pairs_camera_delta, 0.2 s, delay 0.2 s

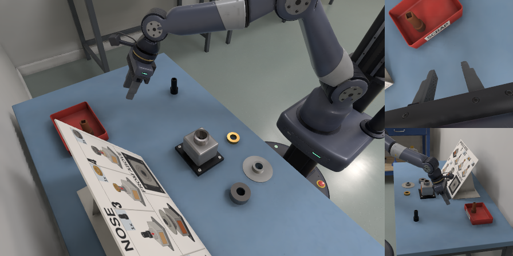R -199 -120 745, -48 67 57, -32 -74 59, 45. Camera 612, 6 -64 -76

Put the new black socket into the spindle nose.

position x=+77 y=-46 z=+47 rotation rx=+4.3 ry=+3.4 rz=-11.0
